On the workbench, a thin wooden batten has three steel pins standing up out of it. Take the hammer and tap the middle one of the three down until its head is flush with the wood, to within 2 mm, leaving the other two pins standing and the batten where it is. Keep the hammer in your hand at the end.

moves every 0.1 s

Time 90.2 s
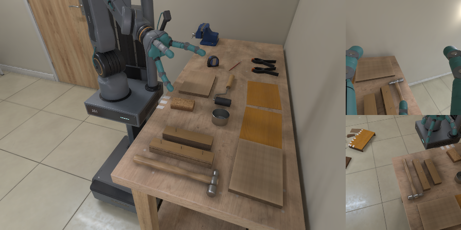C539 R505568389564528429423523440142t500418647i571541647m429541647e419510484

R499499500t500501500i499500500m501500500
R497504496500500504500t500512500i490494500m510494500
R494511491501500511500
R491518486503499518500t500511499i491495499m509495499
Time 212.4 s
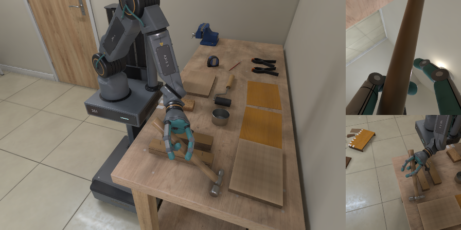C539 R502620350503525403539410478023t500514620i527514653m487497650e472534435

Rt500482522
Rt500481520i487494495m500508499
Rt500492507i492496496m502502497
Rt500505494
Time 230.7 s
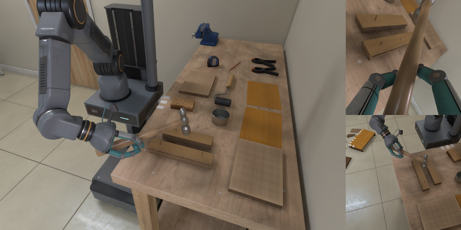C539 R472623365584553515525486404006t500507633i512507646m489504647e421536412

R496509500500500502500m498513500
R478584494491500527500m497511500
R474598493490500532500
R493523498498500507500m497498501
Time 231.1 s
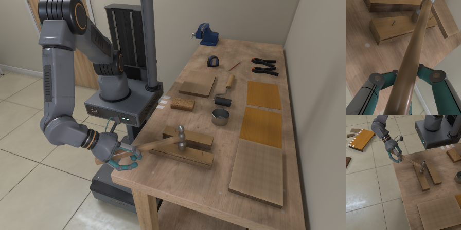C539 R467643363571569511529486405012t500508632i512507646m487516647e422539409

R515432506507501477500m499489501
R521404508510501468500m502486500
R515430506m505484498
R496508500500500502500m508487496
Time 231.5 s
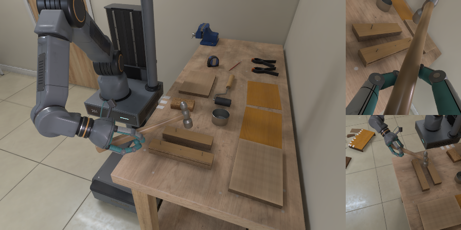C539 R472621365585550515524486404007t500507632i512507646m487502647e421535413

R478583493491499527500m508493497
R474597492489499532500m506503498
R492523498497500507500m502514500
R510445505506501481500m498520500
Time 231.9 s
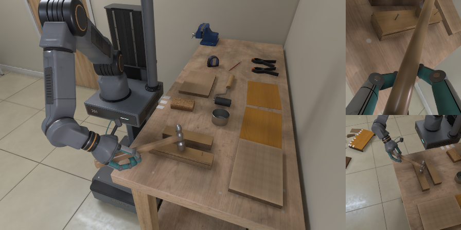C539 R467640363573567511528485405004t500508631i512507646m493504645e423540408

R510440505506501480500m498520500
R501474502503500491500m496503501
R495505499500500500500m494491502
Rm494484502
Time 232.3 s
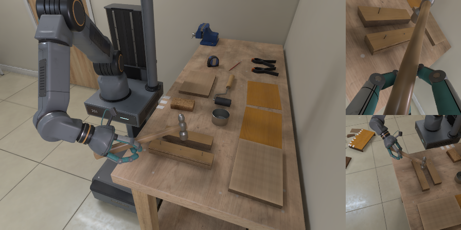C539 R469630364580559513526486405009t500507632i512507646m488512646e421537411

R498503500500500500500m496483501
R499499501m500486499
Rm504493499
Rm509504498
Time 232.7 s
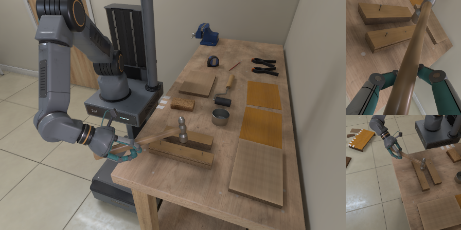C539 R468632363579560513527485405008t500507632i512507646m485496647e421537410

R504482503505500494500m510514497
R512459505511500487500
R514451506513500485500m496506500
R510463504m492504502
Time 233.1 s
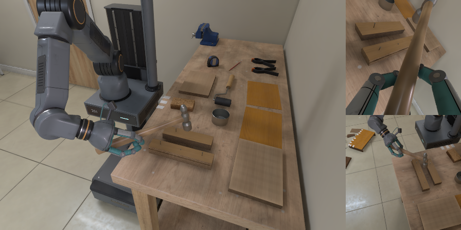C539 R471623364583553517525491404006t500508632i512507646m492508645e421536411

R496513500502500505500m489502503
R480577494493500526500m490500503
R472606492489500535500m494498502
R488543497495500514500m501495500
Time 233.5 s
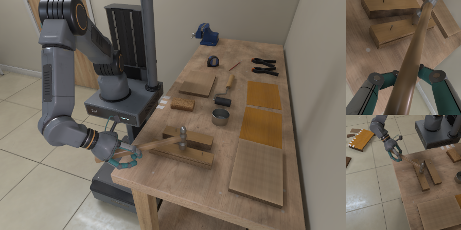C539 R467642363570570515527493404012t500507632i512507646m480508649e423539408

R511450505505500482500
R521406509510500468500
R517422507m501500500
R499492500501500496500m499500501
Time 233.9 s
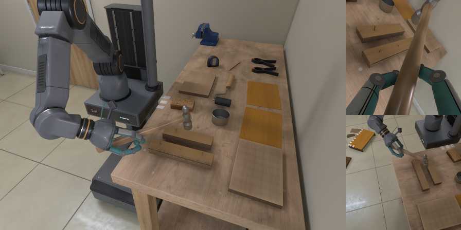C539 R472622365583552519526493404010t500507633i512507646m483505648e422536411

R481570494493500522500m497501501
R473605492489500534500i500498501
R488542497496500514500t500502498
R511449505505501483500i500499500
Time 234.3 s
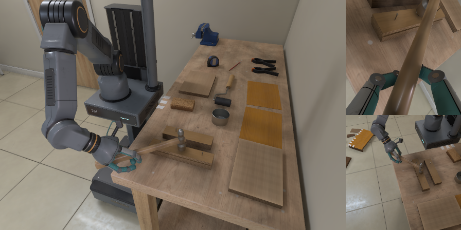C539 R467642363570569515527493404012t500508632i512506647m480506649e423541407

R521405508510501468500m501499500
R517422507i500501499m503498499
R499492501501500496500t500503497
R481570494492499522500m502499500
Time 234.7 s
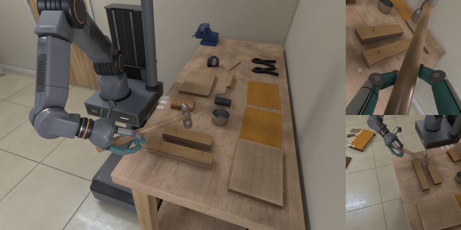C539 R471624364582554518525493403010t500507633i512507646m483504648e421536412

R473605492489499534500m499500500
R489542497496500513500m498501501
R511448505506501482500
R521404508510501468500m501499500
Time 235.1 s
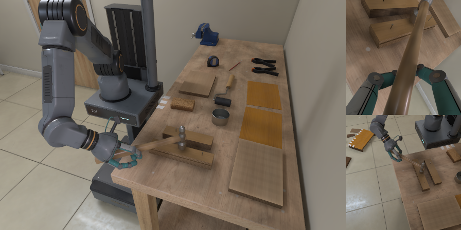C539 R468639363573566516527493404010t500506633i512507646m481505649e423540408

R517421507508500474500m503498499
R499492501501500496500
R481570494493500522500m503498499
R473605492489500534500
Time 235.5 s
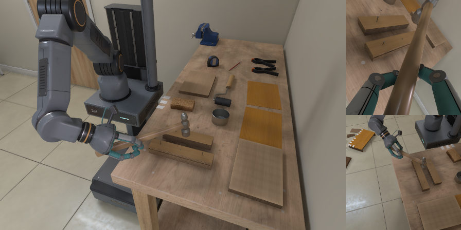C539 R469633364577562517526493404009t500507632i512507646m484503648e422538410

R489541497495500513500m500499500
R511448505505500483500
R521404508510500468500m501498500
R517422507m503498499
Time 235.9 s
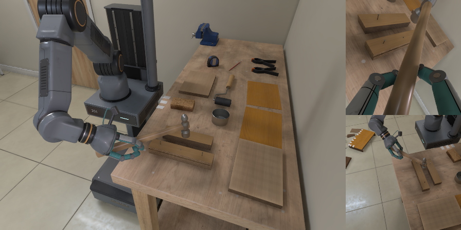C539 R470629364579558517526493404008t500507633i512507646m485503648e422537410

R499492501501500496500
R481570494493500522500t500503497
R472604492489500534500m499500500
R489541497496500513500m498500501
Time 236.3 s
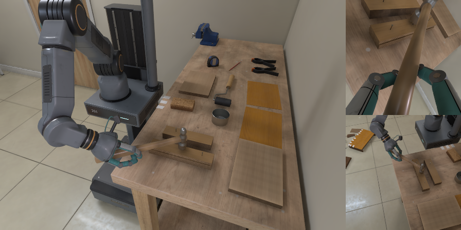C539 R467642363570570515527493404007t500507632i512507646m487502648e423540408

R511448505505500483500
R521404508510500468500m501498500
R517421507m503498499
R500492501501500496500
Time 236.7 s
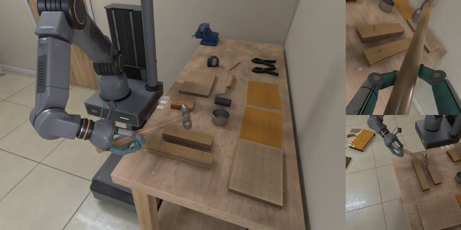C539 R472621365584551519526494404007t500507633i512507646m487501648e421536411

R481570495493500522500
R473605492489500534500m500499500
R488541497496500513500
R508455503505500485500
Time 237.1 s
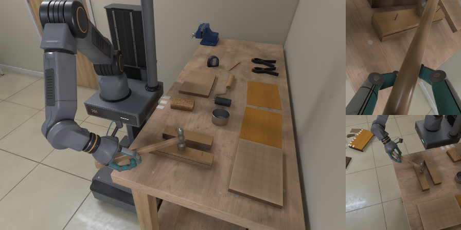C539 R467644363569571515528493404007t500508632i512507646m487500648e423541407

R511434505
R503467502503501489500
R495501500500500499500
R495510499
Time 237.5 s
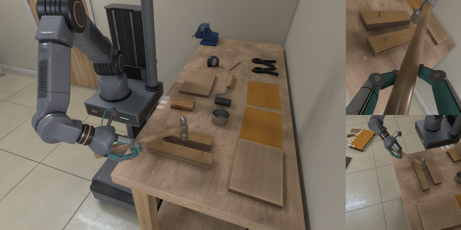C539 R469630364578560517526493404006t500507633i512507646m487500648e421538410

hold
R499499501500500499500
R499498501
hold
R503487502500500494500
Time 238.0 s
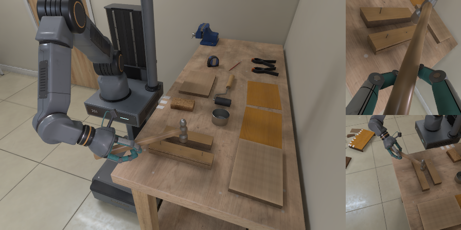C539 R468632363577561517526493404006t500506633i512507646m487500648e421538409

R510464504499501484500
R514452505499501479500
R511460505499501482500
R499501501497500497500
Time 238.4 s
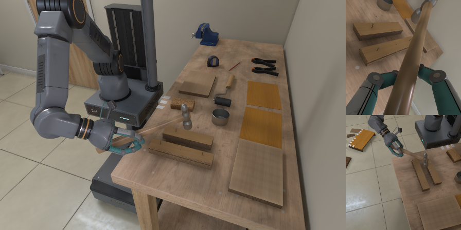C539 R472621364586549515524487404006t500506633i512507646m487500648e421536412

R482565495492500520500
R471610491488500536500
R484560495494500519500
R507468504504500489500
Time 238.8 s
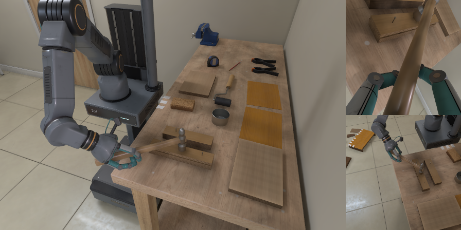C539 R467644362572569510528485405007t500507632i512507646m487500648e422540407

R520407509510500469500m500499500
R518415508509500472500
R504474502503500491500
R484556495494500517500
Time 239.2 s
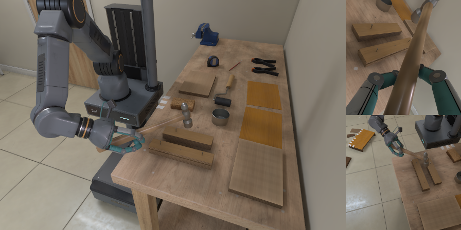C539 R472621364586550515524486404006t500507633i512507646m487500648e421536412

R472607491488500535500
R484558496494500519500
R507467504504500489500
R520407509510500469500m500499500
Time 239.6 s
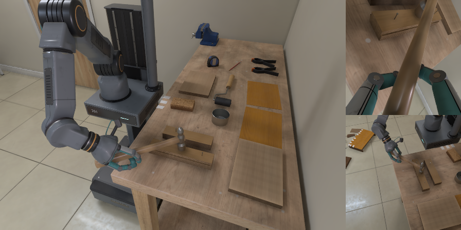C539 R467640363574566511527485405006t500507632i512507646m487500648e422539408

R519416508509500472500
R504474502503500490500
R485555495494500517500
R471607491488500535500
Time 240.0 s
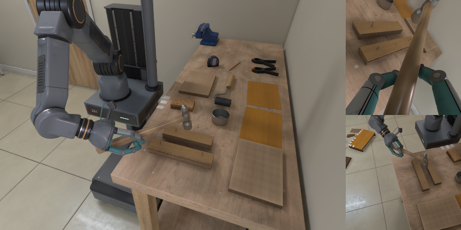C539 R472623364585551514525486404007t500507632i512507646m487500648e421537411

R484558496494500519500
R507467504504500488500
R521407509510500469500
R519416508509500472500
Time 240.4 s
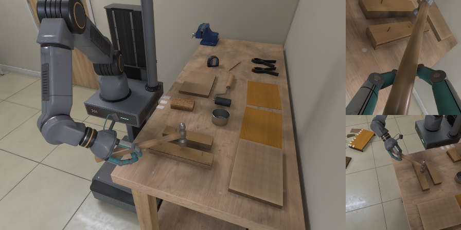C539 R470631364580559513526486404006t500506633i512507646m487500648e421537410

R504475502503500491500
R484555495494500517500
R471606491488500535500
R484557496494500519500
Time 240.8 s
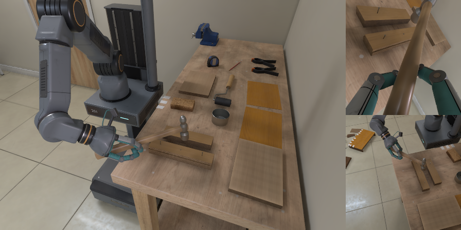C539 R470631363580558513526485405007t500507633i512507646m487500648e422539409

R507467504504500489500
R521407509510500469500m500499500
R519416508509500471500
R504474502503500490500
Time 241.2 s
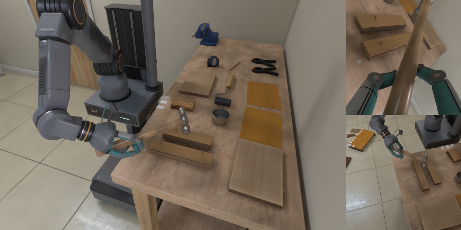C539 R472624364584552514525486404006t500506633i512507646m487499648e421536412

R485555495495500517500
R472606491489500535500
R484558496494500519500
R507467504503500489500
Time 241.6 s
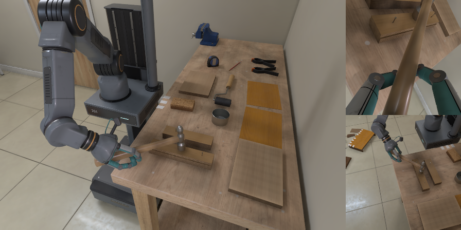C539 R467644362572569511528485405007t500507632i512507646m487499648e422540407

R520407509510501469500
R519415508509501472500
R504474502503500491500
R485556495494500517500
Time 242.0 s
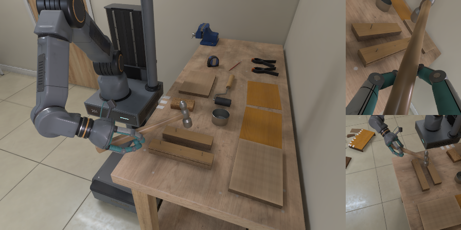C539 R472621365586550514524486404007t500507633i512507646m487499648e421535412

R471607491489500535500
R483558496494500519500
R505468503504500489500
R512433506507500478500m500499500
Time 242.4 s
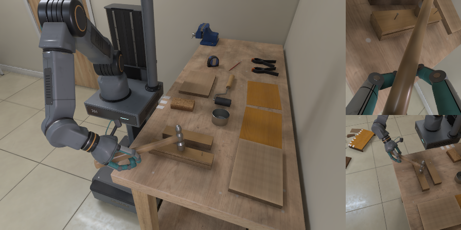C539 R467640363574566511527485405007t500507632i512507646m487499648e422539408

R505460503504500487500
R497496500501500498500
R495510499
hold
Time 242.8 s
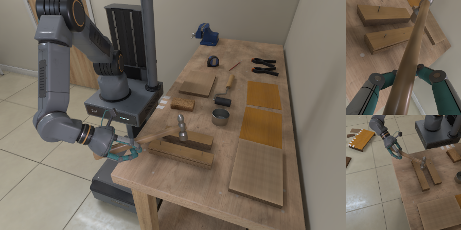C539 R468631363580559513526486404007t500507632i512507646m487499649e421538410

R498500501500500499500
hold
hold
R508474503510500492500
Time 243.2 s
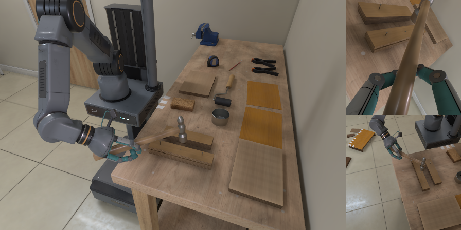C539 R468632363579560512526485405007t500507632i512507646m487499648e421538410

R515453505518500487500
R515453505518500487500
R506477503511500494500
R489540498500500513500
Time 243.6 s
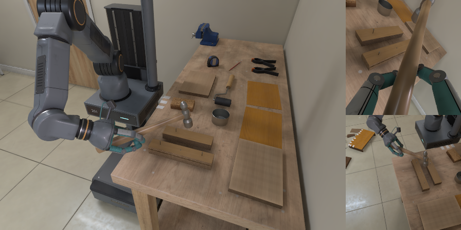C539 R472620364584550520525498403007t500507632i512507646m487499648e421537411

R474601493491500534500
R477588494491500529500
R498506500499500501500
R517421507508500473500
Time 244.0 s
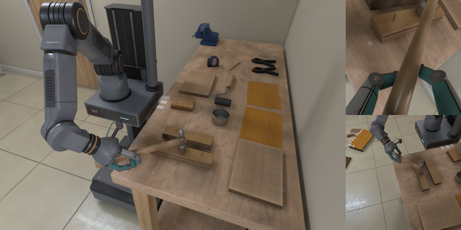C539 R467643363569570517526498403008t500508631i512507646m486499648e423542406

R521408508510500469500
R512443505506500480500t500504496i500498500
R491525498497500507500i500498501
R474595492490500531500
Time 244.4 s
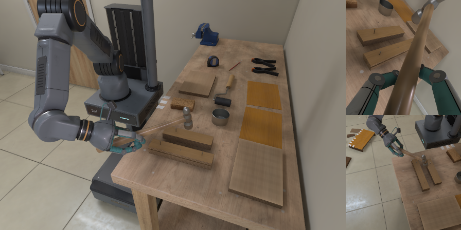C539 R472623364582553521525499403007t500507632i512508647m487499648e422538410

R476586493
R497504500499500501500i499499499
R518421507508501473500
R521407509509501469500i500500499m500499500
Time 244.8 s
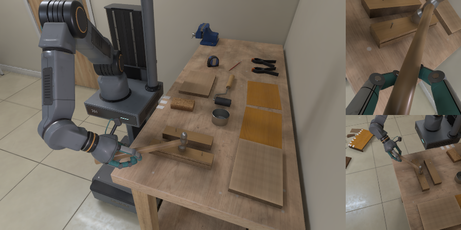C539 R469636363575564519525499403006t500507633i511507647m487499648e422540408

R512443505506500480500
R491525498498500507500
R475597492490499531500i501498500
R477587493491500529500
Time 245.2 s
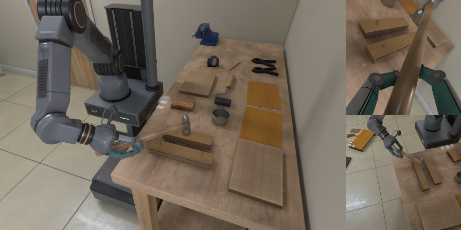C539 R469633364577561519525499403007t500507632i512507646m487498649e422539408

R498505500499500501500i500499500
R517420507508501473500
R521407508509500469500
R512443505506500480500
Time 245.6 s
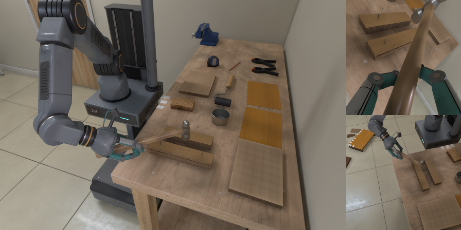C539 R471626364581556520525499403007t500507633i512508647m486498648e422538410

R491525498497500507500i500498500
R474596492490500531500
R477587493
R498504500499500501500i500499500
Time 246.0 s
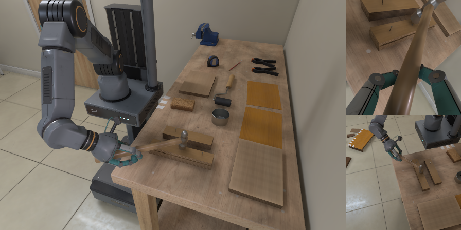C539 R467642363570569517526498403007t500508632i512507647m487498648e423542406

R518421507508500474500
R521407508510500469500m500499500
R512443505506500480500
R491525498498500507500
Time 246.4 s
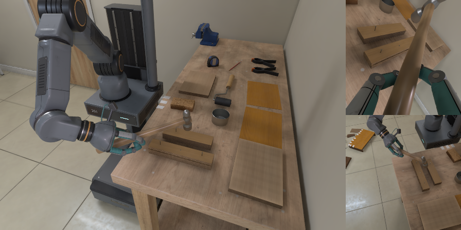C539 R472622364583552521525499403007t500507632i512507647m486497649e422537410

R474596492490500531500i500499499
R477587493491500529500
R497504500499500501500
R517421507508500473500i501500501
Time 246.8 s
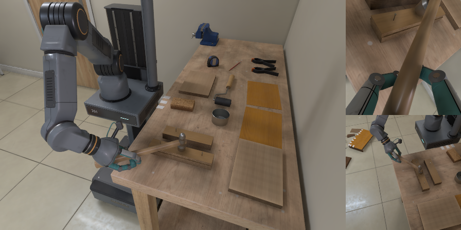C539 R467643363569570517526498403008t500509631i511506646m486497649e423542406

R521407509509500469500m500499500
R512443505506500480500m500500501
R492525498497500507500m500499500
R474595492490500531500i499498500
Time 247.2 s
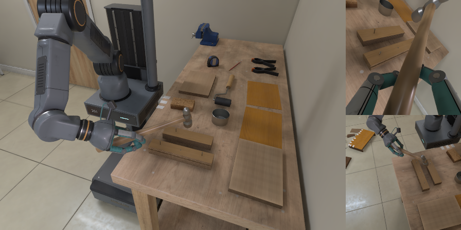C539 R472622365583551521525499403008t500507632i512508647m486497649e422538410

R476586493491500529500
R496504499500500501500i499499499
R511438505506501479500
R509445504505501482500m500499500
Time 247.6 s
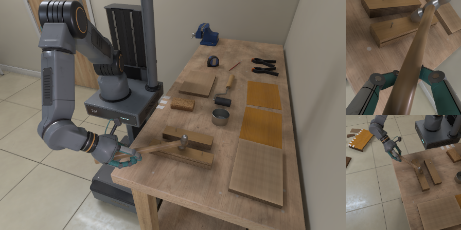C539 R468636363574564519525499403007t500507632i511508647m486496649e422540408

R500481501501500493500i501498499
R495508499500500501500i502498499
Ri502497499
R498502501500500500500
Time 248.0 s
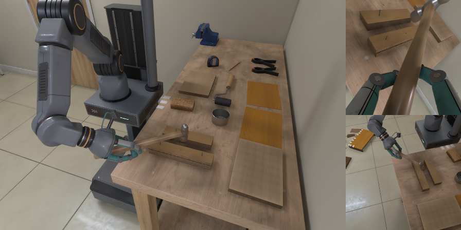C539 R469632363577561519525498403007t500507632i512507646m486496649e422539408

hold
hold
R503484501492500491500
R508470502484501483500
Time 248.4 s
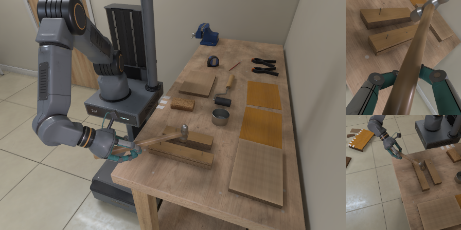C539 R469632363577561518525497403007t500507633i512506646m486496649e422539409

R511457502477501477500
R511455503476501476500
R508466502482501482500
R502489501489500491500
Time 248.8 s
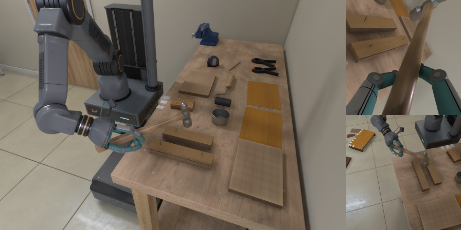C539 R473619363589546504521468407007t500506633i513505646m486496649e420533415

R488547496490500513500i499502501
R473606491487500534500i498503502
R476584493490500528500i498503502
R495499500500500499500i499500501
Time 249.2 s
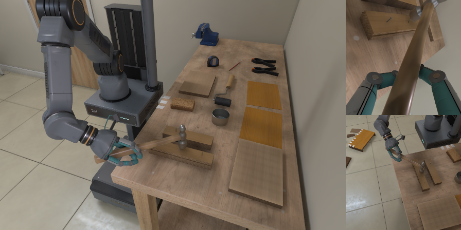C539 R468641361577564498529462412007t500506633i511508647m486496649e421538410

R508438505507500480500i500499500
R507451504506500484500i501499499m500499500
R500488502502500495500
R497510500500500502500
